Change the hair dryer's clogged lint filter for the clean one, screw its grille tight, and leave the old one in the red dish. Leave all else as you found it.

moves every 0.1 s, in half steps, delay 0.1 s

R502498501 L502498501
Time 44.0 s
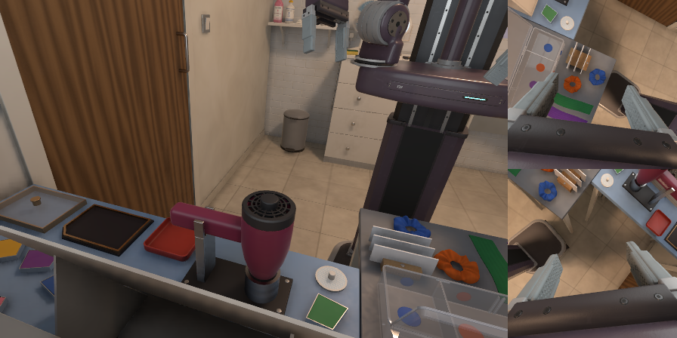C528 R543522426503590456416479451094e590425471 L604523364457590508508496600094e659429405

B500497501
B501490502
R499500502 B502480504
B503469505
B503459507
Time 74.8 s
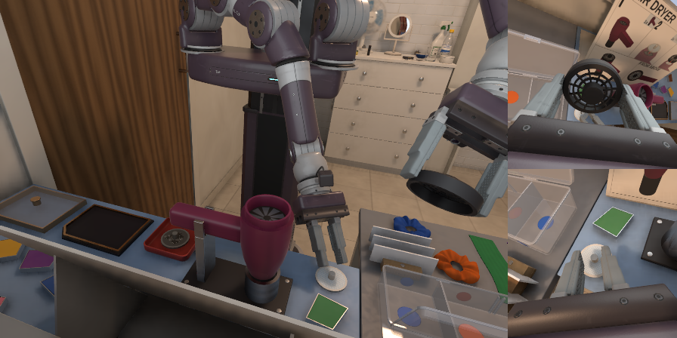C528 R544603341519562424403500476027e510509416 L561547320450571450413463534079e572457395

R503514488
R501508494
hold
R499500502
hold
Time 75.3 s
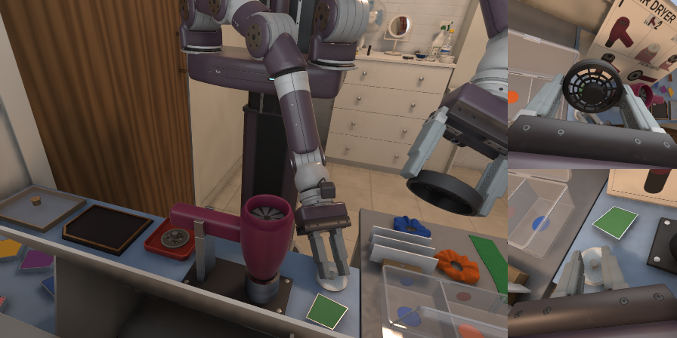C528 R544606339519562424403500476027e510513415 L561547320450571450413463534079e572457395

hold
R499496502500498500472
hold
hold
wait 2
R498488504
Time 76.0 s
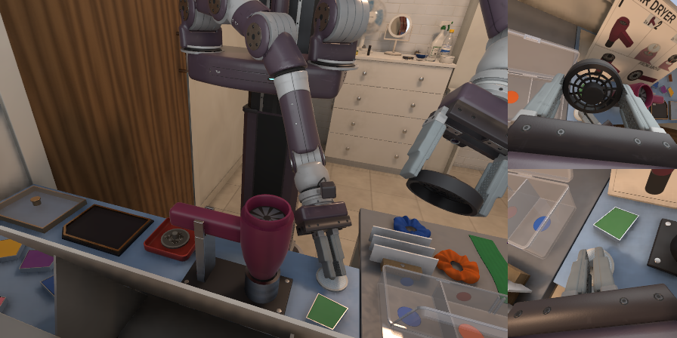C528 R544606339520562424403500475010e509513415 L561547320450571450413463534079e572457395

R497472503
R495448502500502500500
R488424501500504500500
R479404504500506500500
R467390505499508502500
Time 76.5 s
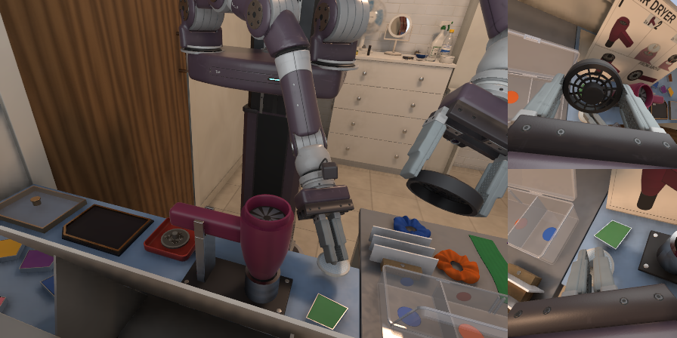C528 R542591339519562424403501477010e509498415 L561547320450571450413463534079e572457395

R458382506499510502500 L498496504500500500500
R455378504500512500500
R453380503500512500500
R446386498502512501500
R430408485501516503500
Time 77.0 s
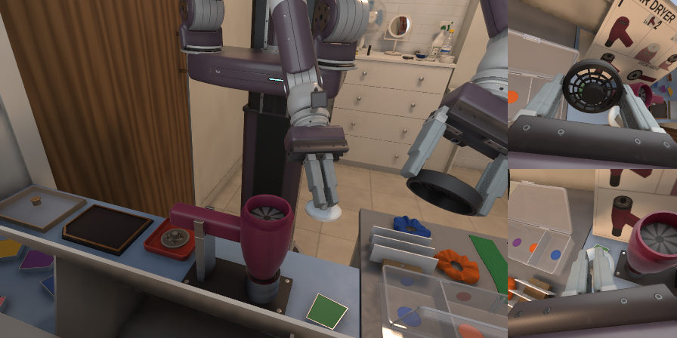C528 R531561340512562422401501485010e502470420 L561546320450571450414463534079e572457395

R416434472500518500500
R411466463500518500500
R417488461500518500500
R442510472499512502500
R467522486499506502500
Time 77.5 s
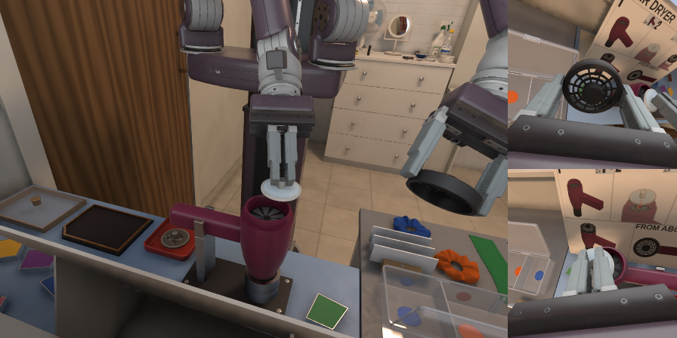C528 R511554331501562422400500499010e492464417 L561547320450571450413463534079e572457395

R486522498
R497514503
R498506504
hold
hold
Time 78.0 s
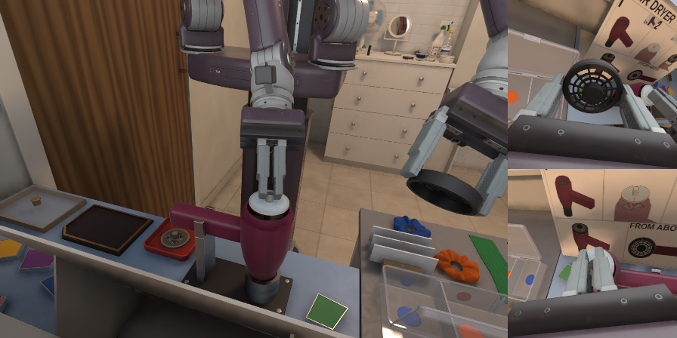C528 R510558331500562422400500500010e492467415 L561546320450571450413463534079e572457395

hold
R500500504
R498504504498502499500
R499508502
R499510502
R498514504
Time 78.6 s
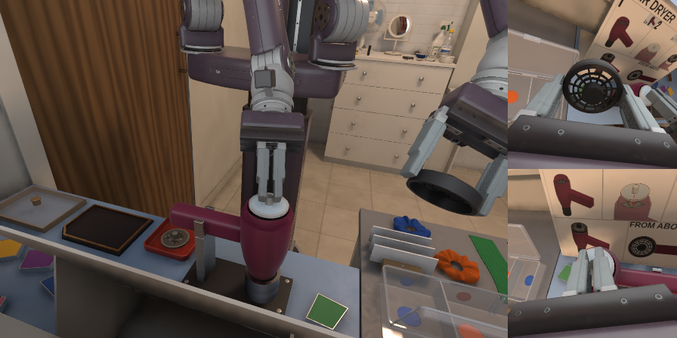C528 R510559331499562421400500501010e493469415 L561546320450571450413463534079e572457395

R497516503
R498516504
R498514504
R499510502
R499506502500500500510
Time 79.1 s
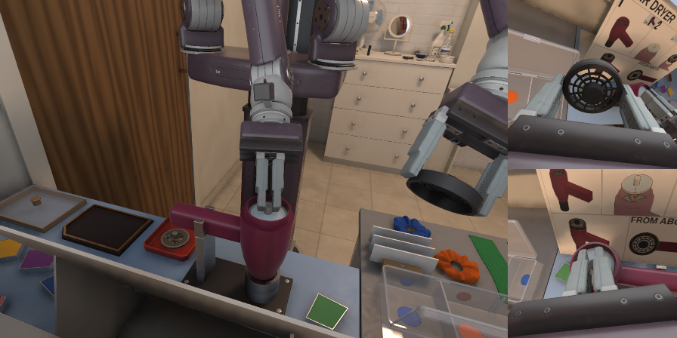C528 R510564331499562421400500501010e493472414 L561546320450571450413463534079e572457395

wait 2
R498498504
hold
R498492505
R498484510
R498474519
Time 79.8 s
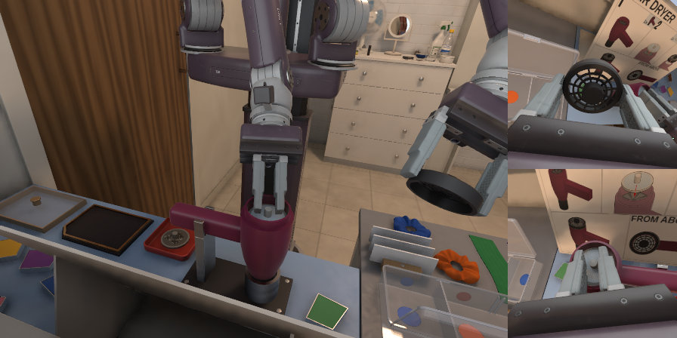C528 R510563331499562421400500501020e493471414 L561547320450571450413463534079e572457395

R500466530
R498462539
R499462543
R499472537
R500482526
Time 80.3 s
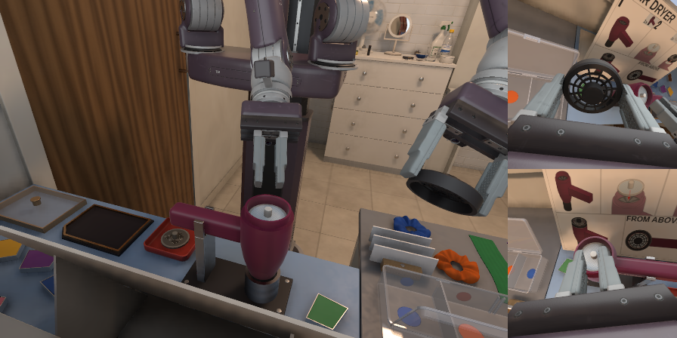C528 R510555339500561421400500501020e493462421 L561546320450571450414463534079e572457395

R499490513
R499496506
hold
hold
hold
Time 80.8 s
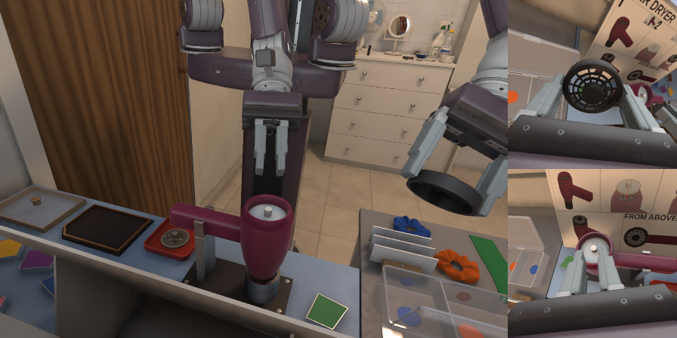C528 R510554342499562421400500501020e493461422 L561546320450571450413463534079e572457395

hold
R476496505500506500540 L482500507502504495500
R451494507503514499540 L462504512508510486500
R412490512503526499540 L432508520513520475500
R380490515503534499538 L407512527520526465500
R359488517504540500500 L392514531522532459500
R354486519504544500500 L386514531523534458500
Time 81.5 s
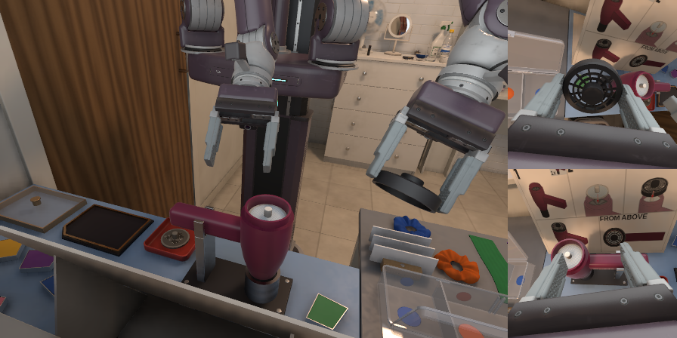C528 R490552343485563424402501520093e484456422 L546549324460585466413476544079e558452393

R359486519504544500500 L386514531523534458500
R369488519504540500500 L391514531523532458500
R397490516504532502500 L398514529522530459500
R431492513502522501500 L407516527519528462500
R466494509 L432526520515520471500
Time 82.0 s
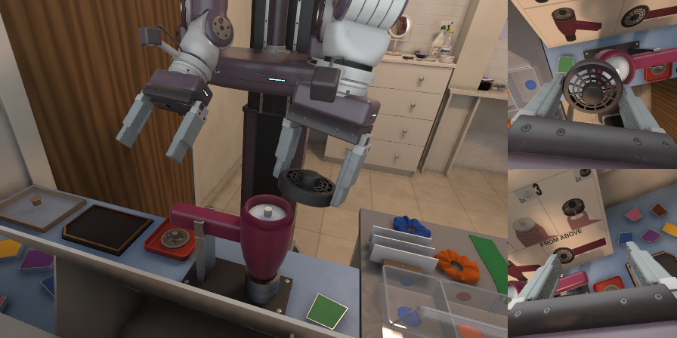C528 R458550347462566435414500551093e473453421 L517554331490599494424496565079e535455387

R489498504 L459534515509512484500
R499498502 L483530508502506495500
L497520503501502498500
L501508503500500500500
L501502503
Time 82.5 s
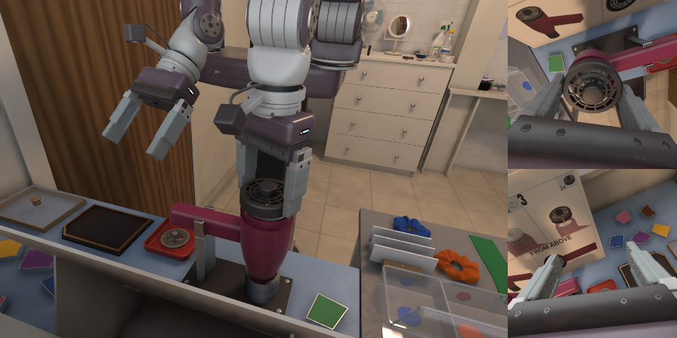C528 R455549348460566437415500553093e473452421 L510561333501600500429500571079e528461384

hold
hold
L501500503
L501502503
L503506503
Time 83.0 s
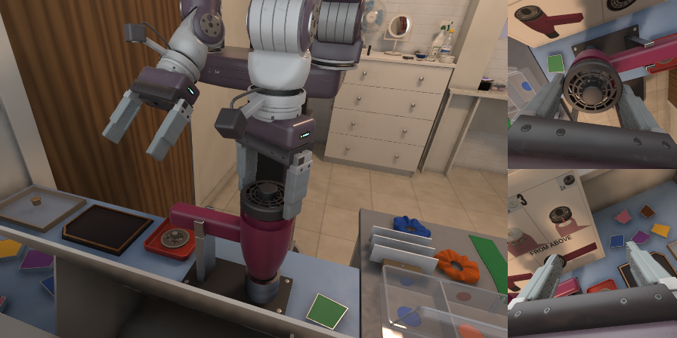C528 R455549348460566437415500553093e473452421 L510561333500600500429500571079e528461384

L503508503
L501510503
L499512502
L499508502
L501504503
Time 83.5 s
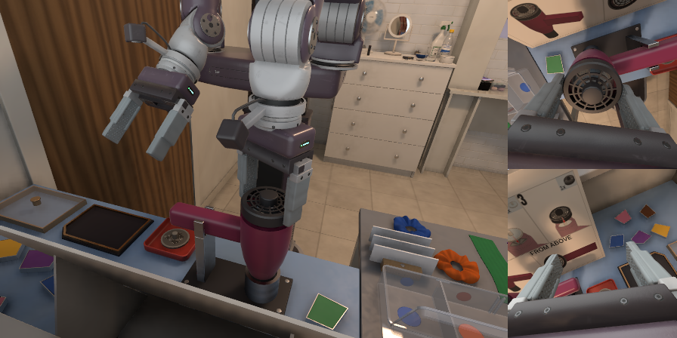C528 R455549348460566437415500553093e473452421 L510564333501600500429501571079e528463383

hold
hold
hold
L499502502502534501500
L499502502502572501500
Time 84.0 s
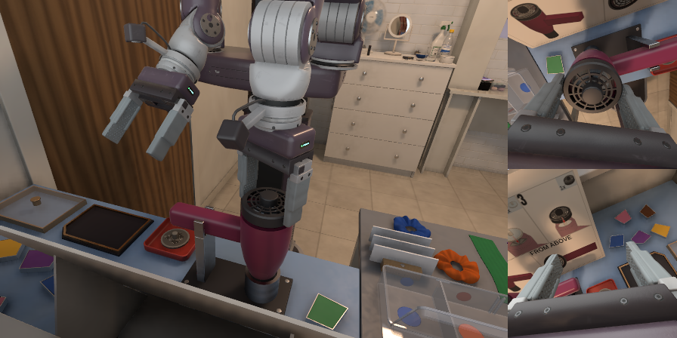C528 R455549348460566437415500553093e473453421 L510564333501600500435501576079e528463383

L500502504502600501500
L500502504502614501500
L500502504502622501500
L498502504502624501500
L498502504502626501500
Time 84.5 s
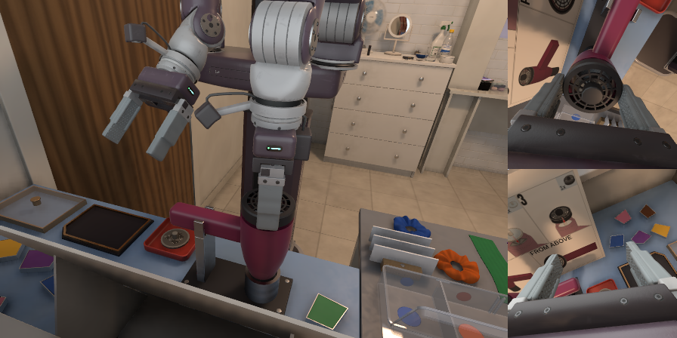C528 R455549348460566437415500553093e473453421 L510564333500600499529501596079e528462383

L500502504502624501500
L500502504502624501500
L500502504501624498500
L500502504501624498500
L500502504501624498500
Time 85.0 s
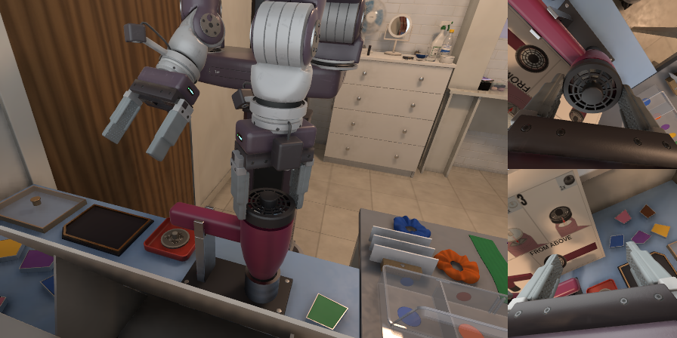C528 R455549348460566437415500553093e473452421 L510565333499600499599501516079e529463383

L500502504501624498500
L500502504501624498500
L500502504500624500500
L502502505500624500500
L502502505500624500500
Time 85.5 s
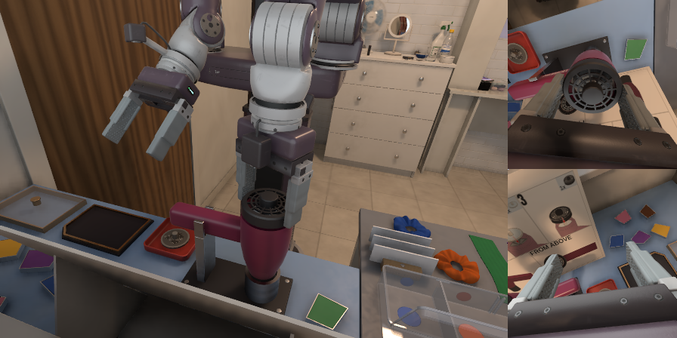C528 R455549348460566437415500553093e473452421 L510565333499600500558500419079e529463383

L500502504501624498500
L501502503501624498500
L503502503500624500500
L503502503500624500500
L501502503500624500500
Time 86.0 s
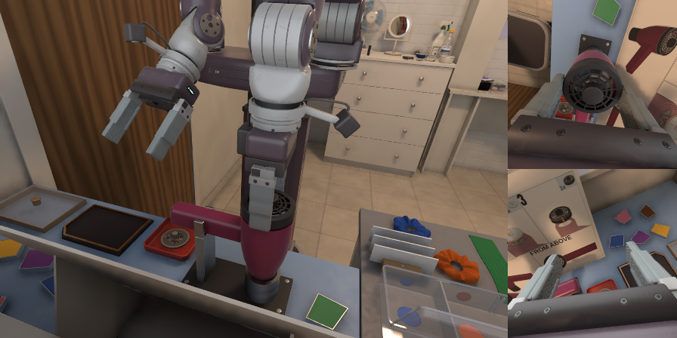C528 R455549348460566437415500553093e473452421 L510565333500600500452500412079e528463383

L501502503500624500500
L501500503500622500500
L501500503500610500500
L501500503500590500515
L501500503500554500500
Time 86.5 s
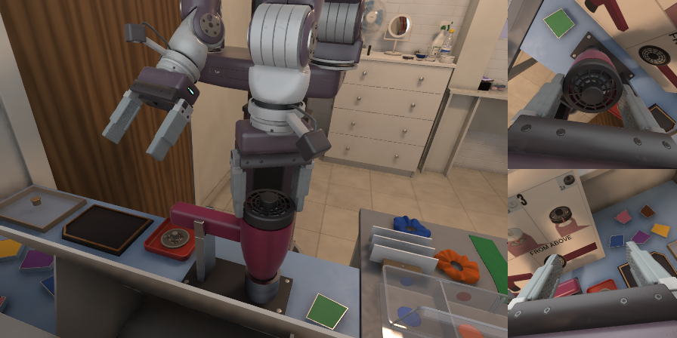C528 R455549348460566437415500553093e473452421 L510565334500600500400500493094e528463383

L501500503500520500500
L499498502
L499498502500492500500
L499496502500454500500
L501498503500414500500
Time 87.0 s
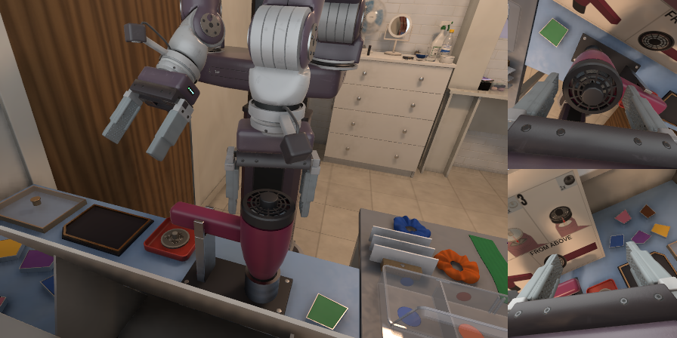C528 R455549348460566437415500553093e473452421 L510565334500600500401500489094e528463383

L499498502500388500500
L499498502498380499500
L499498502498376499500
L501498503500378500500
L501498503500378500500
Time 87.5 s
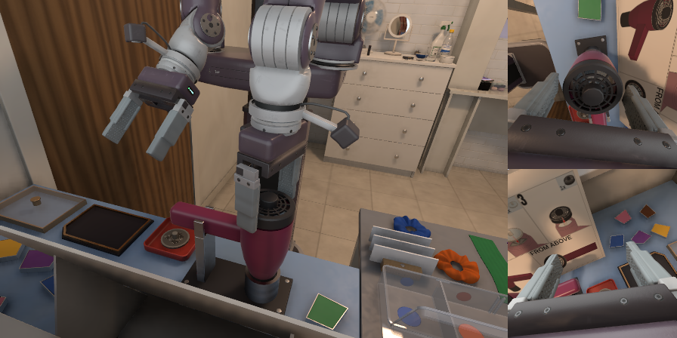C528 R455549348460566437415500553093e473452421 L510565333500600500461500408094e528463383

L499498502500378500500
L498498504500376500500
L499498502500376500500
L499498502501378498500
L499498502501378498500
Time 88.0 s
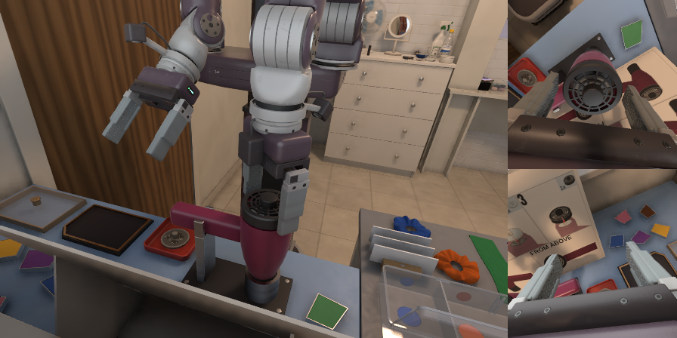C528 R455549348460566437415500553093e473452421 L510565333500600500565500424094e528463383

L499498502500376500500
L501498503500376500500
L501498503500376500500
L499498502498376499500
L499498502498378499500
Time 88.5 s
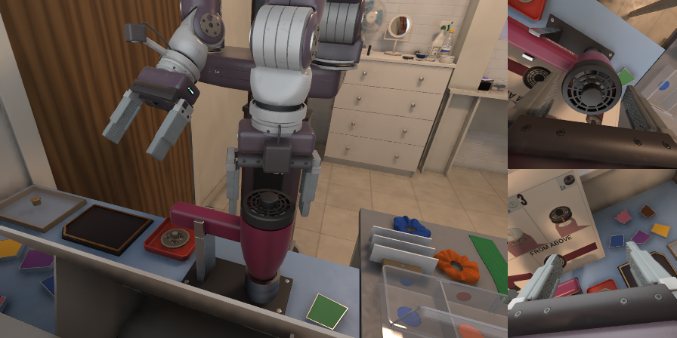C528 R455549348460566437415500553093e473452421 L510565333500600500597500526094e528463383

L498498504500380500500
L501498503500382500500
L501498503500394500500
L499498502500434500500
hold
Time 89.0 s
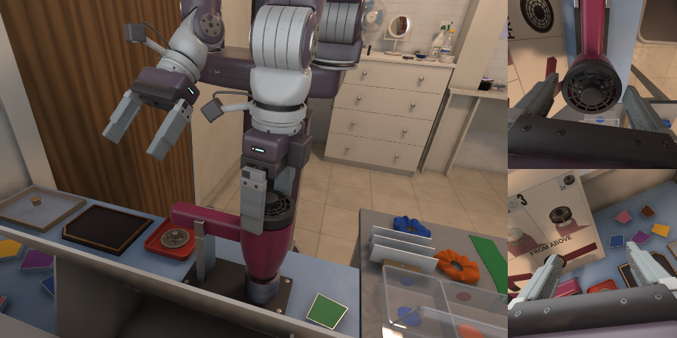C528 R455549348460566437415500553093e473452421 L510566333500600500537500593094e528464383

hold
hold
L501498503498500499460
L501498503498500499460
L499498502500500500460
L498498504500500500490
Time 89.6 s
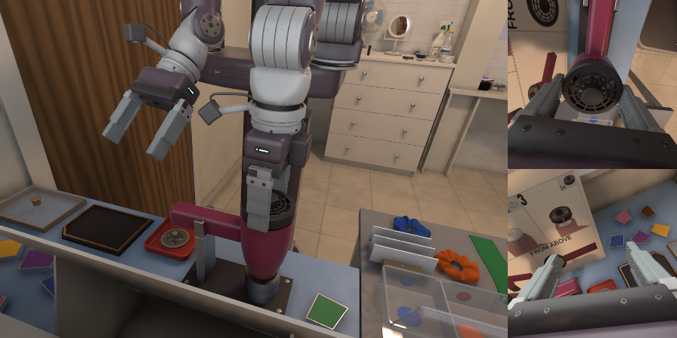C528 R455549348460566437415500553093e473452421 L510566333500600500535500593079e528463383

L498498504500520500490
L498498504500558500490
L499498502500590500500
L498498504500608500500
L498498504500612500500
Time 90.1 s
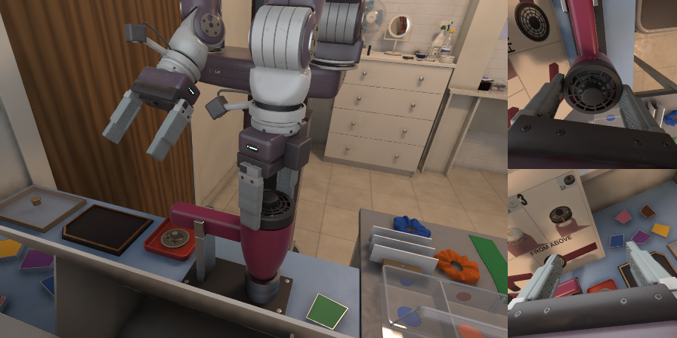C528 R455549348460566437415500553093e473452421 L510566333500600500573500568079e528463383

L498498504502614501500
L500498504502614501500
L500498504500616500500
L501498503500614500500
L499498502502614501500
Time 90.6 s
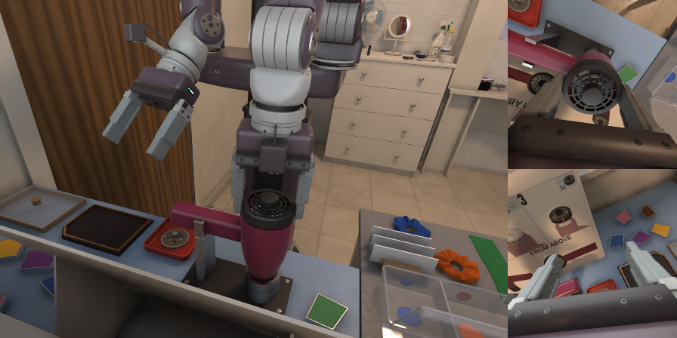C528 R455549348460566437415500553093e473452421 L510566334500600500596500471079e528463383

L499498502502616501500
L498498504500616500500
L500498504499614502500
L500498504502614501500
L501498503502614501500
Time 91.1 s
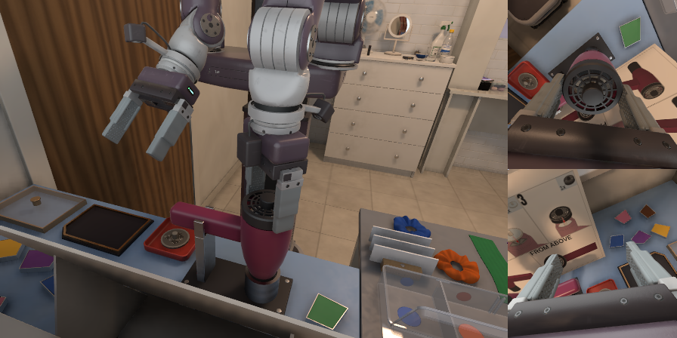C528 R455549348460566437415500553093e473452421 L510566333500600500524500403079e528464383

L501498503502614501500
L501498503502610501500
L500498504500598500500
L500498504500582500500
L501498503500566500500
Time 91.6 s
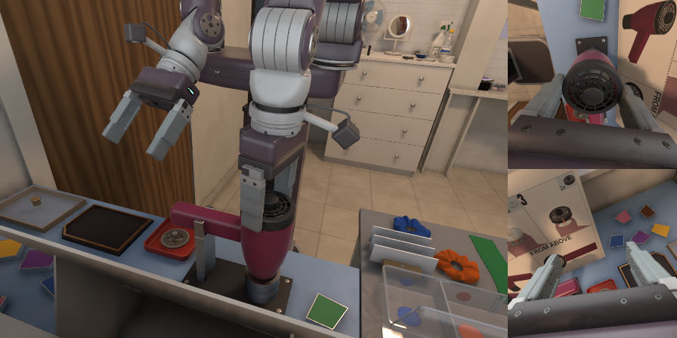C528 R455549348460566437415500553093e473452421 L510566334500600500434500425079e528464383

L501498503501550498500
L501498503501538498500
L501498503500530500500
L501498503500522500500
L501498503501518498500
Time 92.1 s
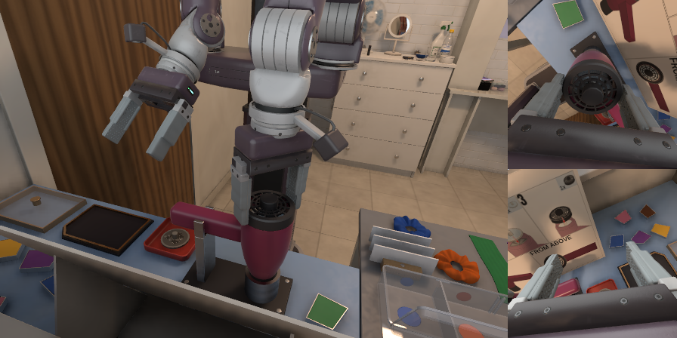C528 R455549348460566437415500553093e473452421 L510566333500600500411500455079e528464383

L501498503501518498500
L501498503500516500500
L501498503500512500500
L501498503500508500500
L501498503501508498500
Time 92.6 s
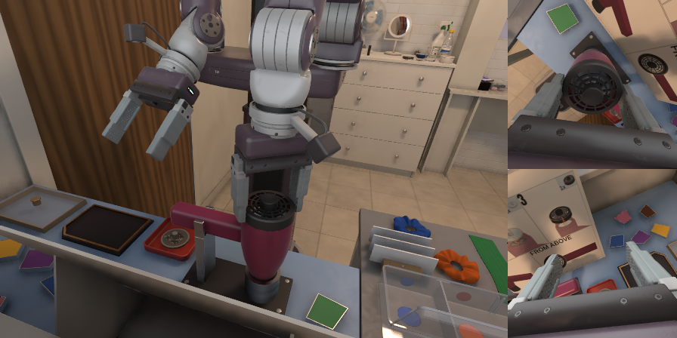C528 R455549348460566437415500553093e473452421 L510566333500600500406500466079e528464383

L501498503501508498500
L501498503500508500500
L500498504500506500500
L500498504500506500500
L501498503501508498500
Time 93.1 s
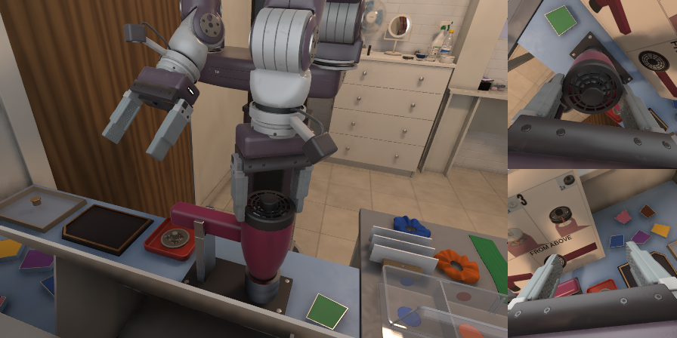C528 R455549348460566437415500553093e473452421 L510566333500600500405500470079e528464383

L501498503501508498500
L501498503500508500500
L500498504500508500500
L501498503501510498500
L501498503501514498500
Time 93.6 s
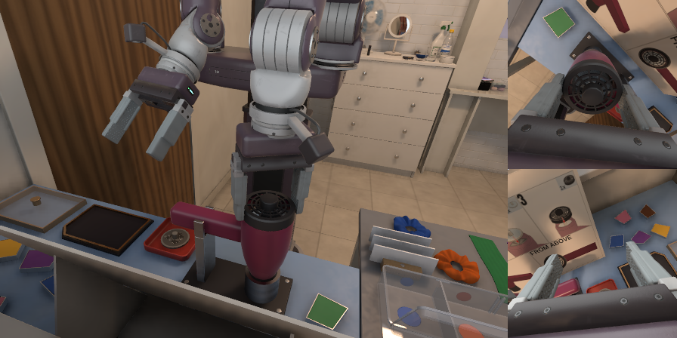C528 R455549348460566437415500553093e473452421 L510566333500600500403500475079e528464383

L501498503500518500500
L500498504501518498500
L501498503500496500500
hold
hold
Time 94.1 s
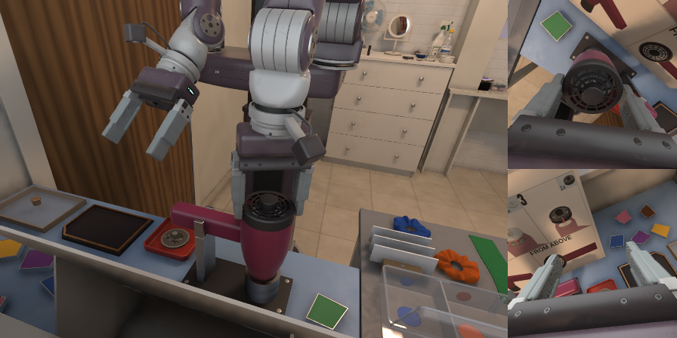C528 R455549348460566437415500553093e473452421 L510566333500600500402500480079e529464383

hold
hold
L499498502500498500515
hold
hold
hold
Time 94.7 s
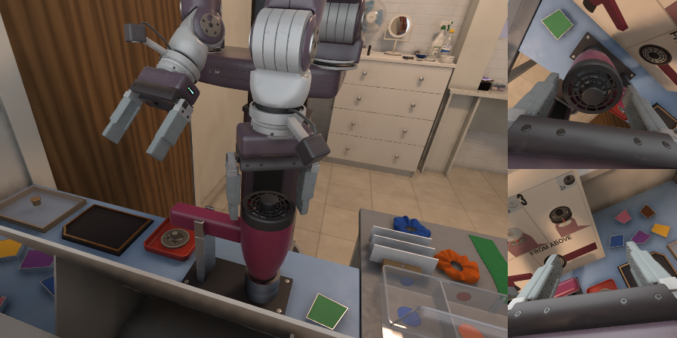C528 R455549348460566437415500553093e473452421 L510566333500600500402500479093e528464383

L499494502
L499484502
L501470503498500499500
L505450504496500498500
L512436507493498495500
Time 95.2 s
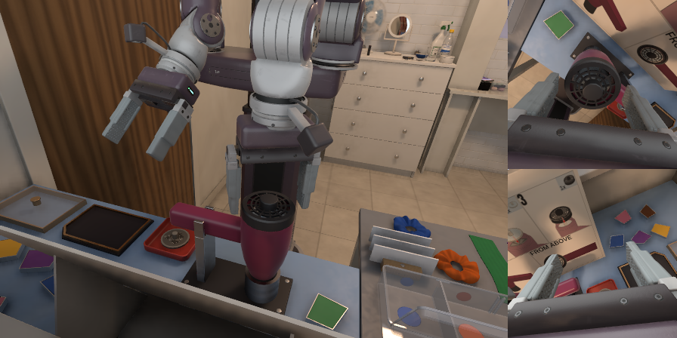C528 R455549347460566437415500553093e473452421 L510561333500600499402500479093e529460385

L533432514481494488500
L558436523468490477500
L581438535459486469500
L592438540452482464500
L593442541451482463500
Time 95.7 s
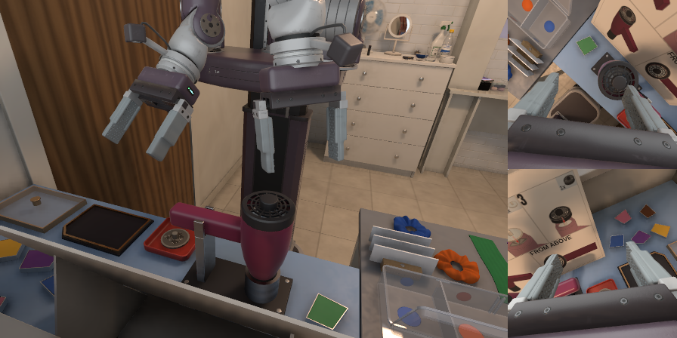C528 R455549348460566437415500553093e473452421 L526544340522593472406512467093e534444403

L582448536454484467500
L562460527465488476500
L538472517477492483500
L518486508
hold
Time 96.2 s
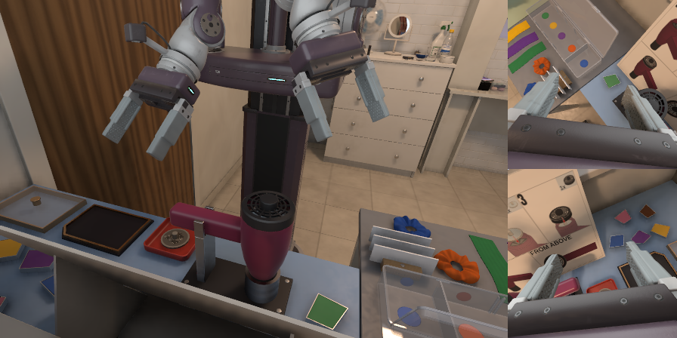C528 R455549348460566437415500553093e473453421 L540535345541577451413518455093e537441416

hold
hold
hold
hold
L502500505
hold
